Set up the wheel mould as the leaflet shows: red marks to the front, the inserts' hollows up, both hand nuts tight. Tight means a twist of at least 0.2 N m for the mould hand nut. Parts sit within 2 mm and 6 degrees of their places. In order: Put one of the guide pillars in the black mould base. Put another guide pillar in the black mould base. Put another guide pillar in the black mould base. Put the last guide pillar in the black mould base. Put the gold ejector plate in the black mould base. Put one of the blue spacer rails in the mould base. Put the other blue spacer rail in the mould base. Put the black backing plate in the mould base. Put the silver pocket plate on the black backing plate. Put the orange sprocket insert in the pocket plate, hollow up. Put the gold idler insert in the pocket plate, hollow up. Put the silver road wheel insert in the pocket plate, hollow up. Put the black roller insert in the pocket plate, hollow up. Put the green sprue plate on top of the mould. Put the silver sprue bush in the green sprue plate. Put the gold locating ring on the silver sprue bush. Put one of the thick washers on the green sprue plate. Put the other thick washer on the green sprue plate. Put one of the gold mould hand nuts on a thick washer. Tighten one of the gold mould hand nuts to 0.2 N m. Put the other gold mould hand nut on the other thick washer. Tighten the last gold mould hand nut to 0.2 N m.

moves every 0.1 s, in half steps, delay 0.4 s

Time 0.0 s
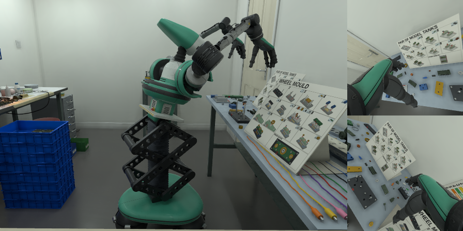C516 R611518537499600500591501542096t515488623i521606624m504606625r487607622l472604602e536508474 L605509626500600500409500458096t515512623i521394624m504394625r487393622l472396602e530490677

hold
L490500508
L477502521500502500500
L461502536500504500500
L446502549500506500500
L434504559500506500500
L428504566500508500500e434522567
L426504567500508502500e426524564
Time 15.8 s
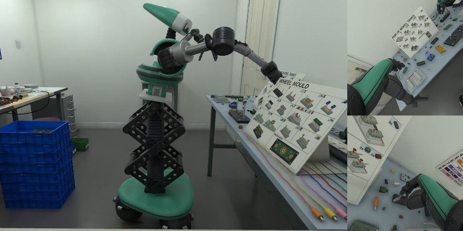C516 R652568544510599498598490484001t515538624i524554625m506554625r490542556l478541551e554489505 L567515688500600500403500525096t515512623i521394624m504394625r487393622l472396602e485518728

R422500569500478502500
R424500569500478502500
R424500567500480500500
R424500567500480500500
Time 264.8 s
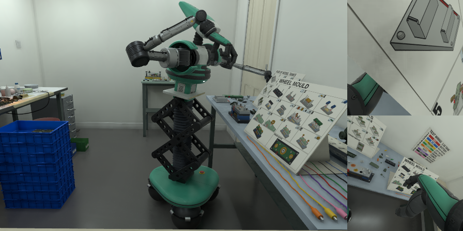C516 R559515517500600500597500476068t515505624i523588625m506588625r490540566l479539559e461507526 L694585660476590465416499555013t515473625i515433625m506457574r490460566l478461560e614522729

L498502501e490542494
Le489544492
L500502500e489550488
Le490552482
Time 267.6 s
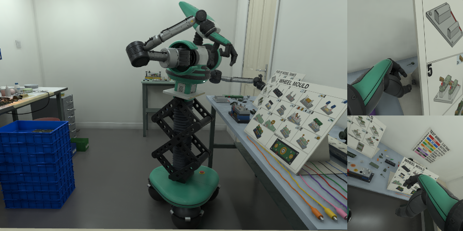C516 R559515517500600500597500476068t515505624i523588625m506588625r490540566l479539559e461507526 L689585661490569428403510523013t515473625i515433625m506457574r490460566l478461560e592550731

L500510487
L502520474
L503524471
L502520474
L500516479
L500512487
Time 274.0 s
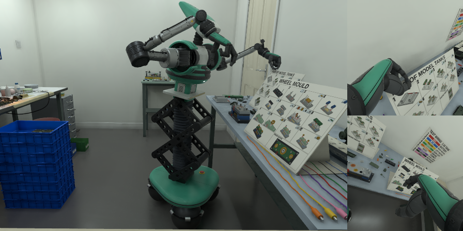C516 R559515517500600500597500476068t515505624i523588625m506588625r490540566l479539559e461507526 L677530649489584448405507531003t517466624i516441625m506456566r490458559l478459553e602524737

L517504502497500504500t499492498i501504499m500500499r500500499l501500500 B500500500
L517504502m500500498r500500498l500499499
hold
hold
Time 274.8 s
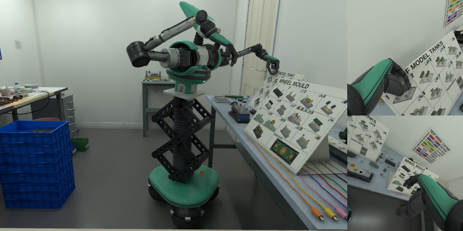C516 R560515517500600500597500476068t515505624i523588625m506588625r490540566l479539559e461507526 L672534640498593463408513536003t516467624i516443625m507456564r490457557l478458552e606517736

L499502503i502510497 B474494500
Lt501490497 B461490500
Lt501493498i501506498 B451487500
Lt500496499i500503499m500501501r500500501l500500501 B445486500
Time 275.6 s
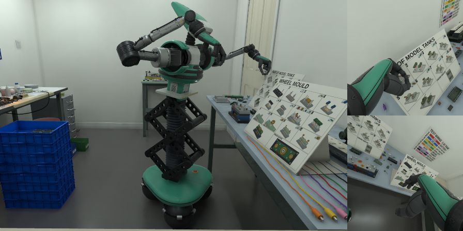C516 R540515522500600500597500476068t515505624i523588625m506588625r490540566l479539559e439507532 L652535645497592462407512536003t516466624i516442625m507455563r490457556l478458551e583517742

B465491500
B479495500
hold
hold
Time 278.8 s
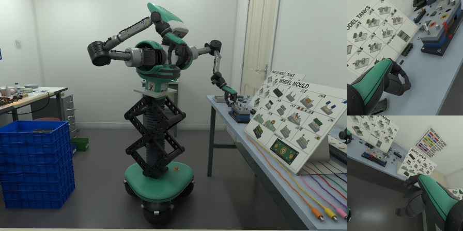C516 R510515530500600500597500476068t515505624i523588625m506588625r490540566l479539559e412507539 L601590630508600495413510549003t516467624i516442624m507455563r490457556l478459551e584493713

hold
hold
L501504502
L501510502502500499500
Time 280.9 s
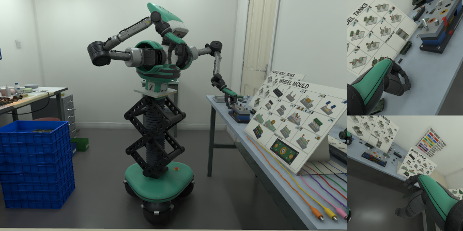C516 R509515530500600500597500476068t515505624i523588625m506588625r490540566l479539559e412507539 L601593630508600496413509549003t515467624i516442625m507456566r490458559l478460554e585494712

Lt500503500i500498499
Lt500506500i500496499
Lt500506501
Lt500507501
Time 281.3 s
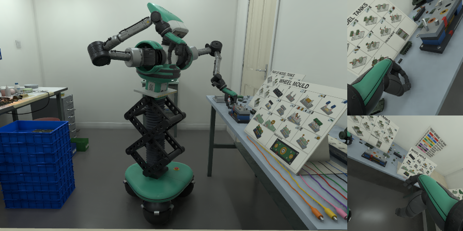C516 R510515530500600500597500476068t515505624i523588625m506588625r490540566l479539559e412507539 L601593630508600496413509549005t515468624i516440625m507456566r490458559l478460554e585495712

Lt500506501
hold
Lt500505501i500500501
Lt500505501
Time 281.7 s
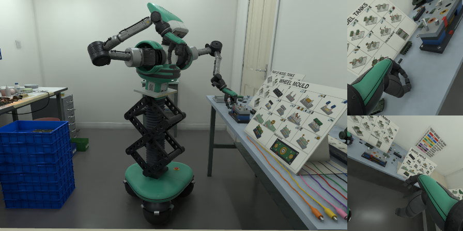C516 R510515530500600500597500476068t515505624i523588625m506588625r490540566l479539559e412507539 L601593630508600496413509549010t515471624i516436624m507456566r490458559l478460554e585494712

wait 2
L498484501
L499462503
L506442511500502500500t500499500i499499500m500500502r500500502l500500502
L511432524501504502500t500497500m500499503l501501504
L519424544502506504500m499499504
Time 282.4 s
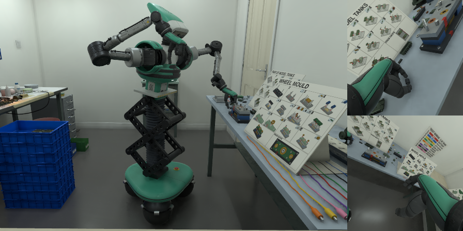C516 R510515530500600500597500476068t515505624i523588625m506588625r490540566l479539559e412507539 L601592630508600496413509549013t515474624i516436625m507456566r490458559l478460554e584494712

L526422561502506504500t500498500i500499500m499499503r500500502l501501503
L528420569502508504500r500500502e425506597
L528422569502508504500m500500502r500500502l500500502e426544594
L520436553502508504500r500500502e443584576
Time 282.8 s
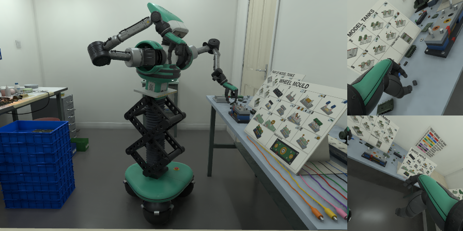C516 R510515530500600500597500476068t515505624i523588625m506588625r490540566l479539559e412507539 L603580633508600496414509551015t516475625i515435625m507455568r490458561l478461556e577488724

L507456539502506504500m500500502e461618550
L504462532504506503500e473650526
L503464530504506503500m500501501r500501501e478638510
L496452539502506504500m500501501
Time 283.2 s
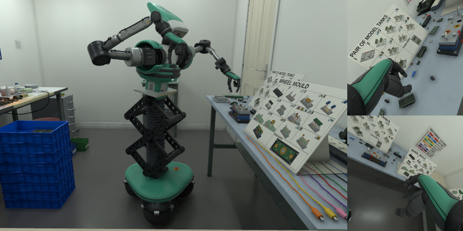C516 R509515530500600500597500476068t515505624i523588625m506588625r490540566l479539559e411507540 L610563647506600496417507555014t516473625i515434625m506455571r490458563l479461559e562498744

L490430558502506504500r500501501
L479416566504508503500m500501501r500501501
L469414565505510504500m500500501
L462414559505510504500m500500501e495502503
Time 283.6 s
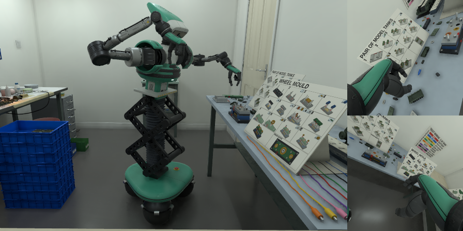C516 R510515530500600500597500476068t515505624i523588625m506588625r490540566l479539559e411507539 L611554654504600496420506559014t516473625i515434625m506456573r490459565l478461559e557526747

L455414556505508504500e498492505
L453420552505508504500
L457426546502508504500
L464442538502506504500
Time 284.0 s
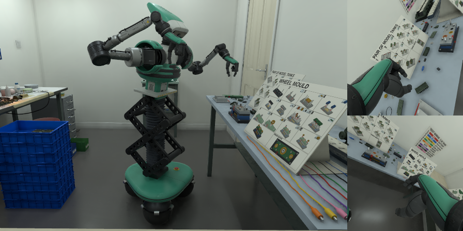C516 R509515530500600500597500476068t515505624i523588625m506588625r490540566l479539559e411507539 L606536666503600497424504564013t516473625i515434625m506457574r490460566l478461559e553534747

L475456529
L485474519504502503500
hold
hold
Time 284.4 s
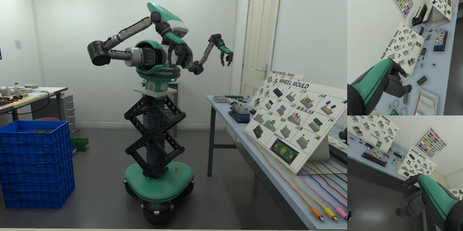C516 R509515530500600500597500476068t515505624i523588625m506588625r490540566l479539559e411507539 L597520677502600498428502569013t516473625i515434625m506456574r490460566l478461559e554533747

L500498500
hold
L500498496
L500496491502504499500
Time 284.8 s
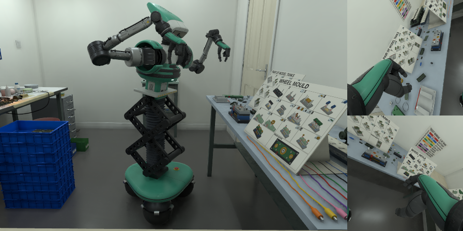C516 R510515530500600500597500476068t515505624i523588625m506588625r490540566l479539559e411507539 L594515680501600500429501570013t516473625i515434625m506456574r490460566l478461559e555531747

L498492483501506497500e510488497
L497490477501508497500e515486494
L496490472503510496500e519480492
L495488471504512495500e518474495
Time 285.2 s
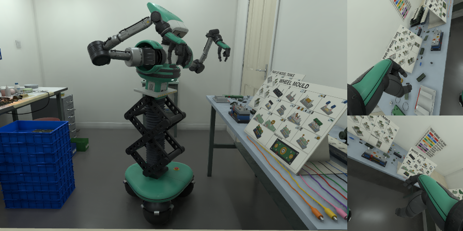C516 R510515530500600500597500476068t515505624i523588625m506588625r490540566l479539559e411507539 L594515679500600500429500570013t516473625i515434625m506456574r490460566l478461559e555530747

L495486469506514494500e518468495
L493486470507512496500e516462496
L492488473507510496500e511462499
L494488476507510496500e507462501
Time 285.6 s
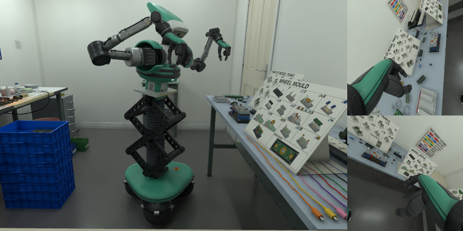C516 R510515530500600500597500476068t515505624i523588625m506588625r490540566l479539559e411507539 L593513674503600502434500575013t516473625i515434625m506456574r490460566l478461559e559525746

L496488480507508496500e502460504
L497490486507506496500e497460506
L497492495507502496500e491462509
L500494500e483466511
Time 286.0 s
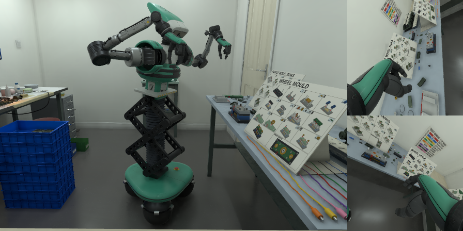C516 R510515530500600500597500476068t515505624i523588625m506588625r490540566l479539559e411507539 L592510668506599508441498580013t516473625i515434625m506456574r490460566l478461559e561516746

L502494508502496499500e479464511
L503496514503494501500e473470517
L505496518501492502500e469478519
L506496524496490502500e465484519
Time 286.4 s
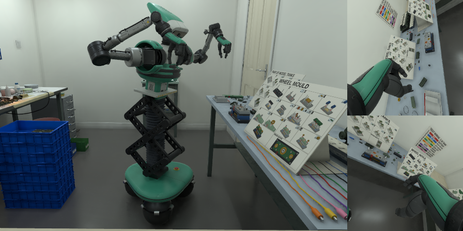C516 R510515530500600500597500476068t515505624i523588625m506588625r490540566l479539559e411506539 L591509667509599513443494582013t516473625i515434625m506456574r490460566l478461559e559507748

L505500527495490503500e461494521
L506500528493490504500e460496519
L507504526491490505500e463500515
L507502526490490503500e466506514
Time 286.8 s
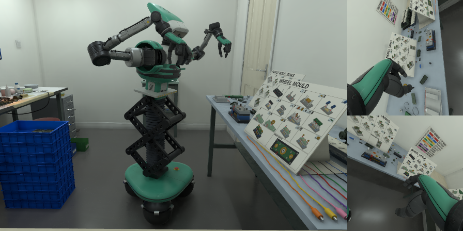C516 R510515530500600500597500476068t515505624i523588625m506588625r490540566l479539559e411507539 L592508670508599515439493579013t516473625i515434625m506456574r490460566l478461559e552502751

L504502525490490503500e472510511
L502502521490492503500e475510509
L502504517490494503500e479510507
L502502512493494504500e486514508
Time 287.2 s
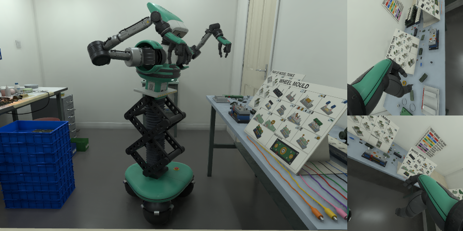C516 R510515530500600500597500476068t515505624i523588625m506588625r490540566l479539559e411507539 L594509675504600509433496574013t516473625i515434625m506456574r490460566l478461559e544502755

L500502509495496503500e490508503
L500502504e495508503
L501500502e498502501
L500498500500500500500
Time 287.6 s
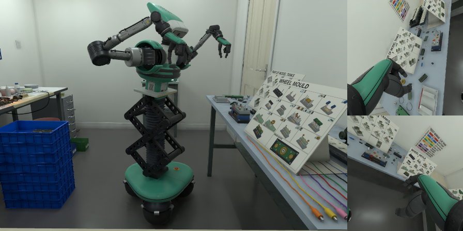C516 R509515530500600500597500476068t515505624i523588625m506588625r490540566l479539559e411507539 L594509679501600502429499571013t516473625i515434625m506456574r490460566l478461559e539505757

hold
L500500500
hold
Lt499502500i500496501m500500502
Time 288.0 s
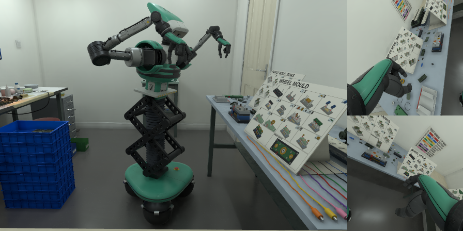C516 R510515530500600500597500476068t515505624i523588625m506588625r490540566l479539559e411507539 L594509680500600500428500570013t516473625i515434625m506456574r490460566l478461559e539505757

Lt499513501i500484502m499499516
Lt499527501i502475501m498480539
Lt500531500i506470499m497450547
Lt501527497i505478498m499445534
Li506486497m502456512
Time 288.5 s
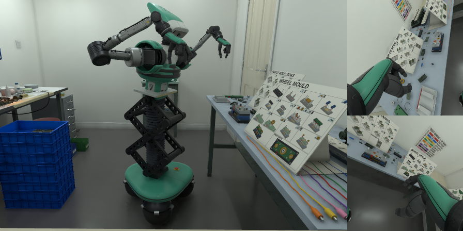C516 R510515530500600500597500476068t515505624i523588625m506588625r490540566l479539559e411507539 L594509680500600500428500570019t515476625i515428627m506457579r490460566l478461559e539505757

Lt500507498m503479500
hold
Lt500499500i501499500m501500499
L507504501497498504500t500493501i501505500m500508500
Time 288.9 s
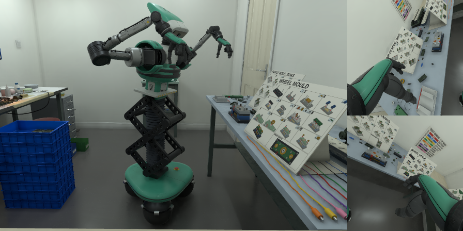C516 R510515530500600500597500476068t515505624i523588625m506588625r490540566l479539559e411507539 L594509680500600500428500570095t515510624i521398625m504402627r490460566l478461559e539505757

L516510500496494509500t500488501i501510500m500512500
L528518501492492515500t500485501i500510500m500512500
L538524502488488520500t500487500i500509499m500512500
L542528502485486522500t500488500i500510500m500512500
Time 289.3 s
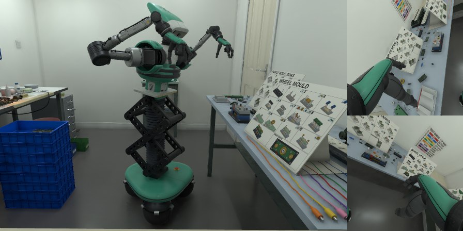C516 R509515530500600500597500476068t515505624i523588625m506588625r490540566l479539559e411507539 L595510680499600499428500569096t515510624i523399626m507397625r490460566l478461559e539505757

L545528503483486523500t500487500i500511500m500512500
L545530503483484523500t500494500i500510500m500510500
L545532503483484523500t500496500i500505500m500505500
L545532503483482523500t500497500i500503500m500503500
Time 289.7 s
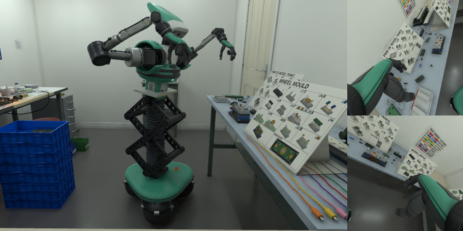C516 R510515530500600500597500476068t515505624i523588625m506588625r490540566l479539559e411507539 L602514680485598491423494563065t515493624i524413625m506413625r490460566l478461559e542505756

L545530503482482521500t500494499i500503499m500503499
L543530504482482521500t500501500i500501500m500501500
L543532504480482522500t499500500
L543532504479480520500t500501500
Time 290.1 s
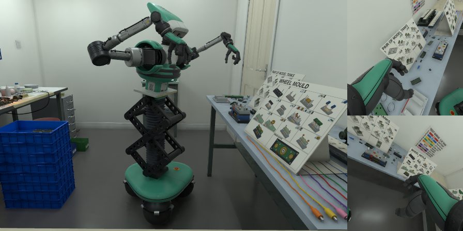C516 R510515530500600500597500476068t515505624i523588625m506588625r490540566l479539559e411507539 L611521680470592476417487555048t515485624i524422626m506422625r490460566l478461559e545505755

L543532504481480519500
L543532504480480518500
L542532502478480519500
L542532502478478519500
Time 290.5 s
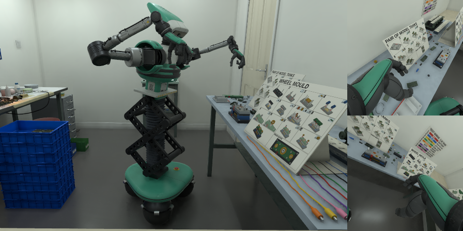C516 R510515530500600500597500476068t515505624i523588625m506588625r490540566l479539559e411507539 L620527680459581458413480546046t515484624i524423626m506423625r490460566l478461559e549506754

L542532502478478519500
L540532503477478517500
L540534503476478515500
L540534503476476515500
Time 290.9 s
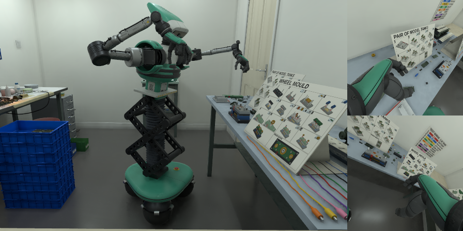C516 R510515530500600500597500476068t515505624i523588625m506588625r490540566l479539559e411507539 L629534679456567440410473536045t515483624i524423626m506423625r490460566l478461559e552507752

L540532503476476515500
L540532503476476515500
L539534501478476514500
L539534504477474512500
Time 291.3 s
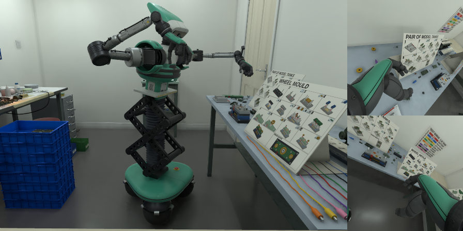C516 R510515530500600500597500476068t515505624i523588625m506588625r490540566l479539559e411507539 L638540679460549423409467526045t515483624i524423626m506423625r490460566l478461559e555509750

L538532502477474512500
L528524501482480510500
L516514500489488506500
L509508500493492504500
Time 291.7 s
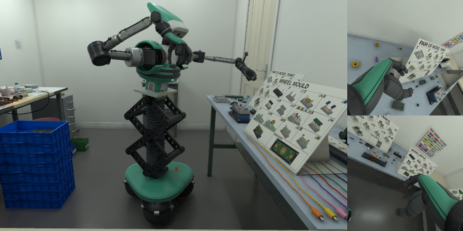C516 R510515530500600500597500476068t515505624i523588625m506588625r490540566l479539559e411507539 L647547679471531410410460516045t515483624i524423626m506423625r490460566l478461559e558511748

L509506500494494501500
L509508500494494501500
L509508500495494503500
L508508498495494503500e504506498
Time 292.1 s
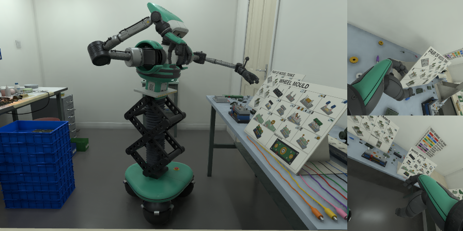C516 R510515530500600500597500476068t515505624i523588625m506588625r490540566l479539559e411507539 L652551679479520404411456510045t515483624i524423626m506423625r490460566l478461559e560513747

Re499498498 L509508500493494504500e499520498
L515518503489488506500e499534498
L527532504480478509500e495556496
L536546499476472511500e497576490
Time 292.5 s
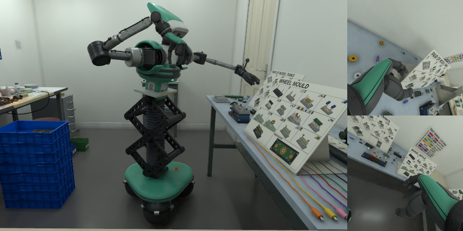C516 R510515530500600500597500476068t515505624i523588625m506588625r490540566l479539559e411507539 L654552679483516403411456508045t515483624i524423626m506423625r490460566l478461559e560514747

L532560492478474510500e493590483
L518558479487486505500e498576479
L508540473496494500500e500552479
L501528477e500534487
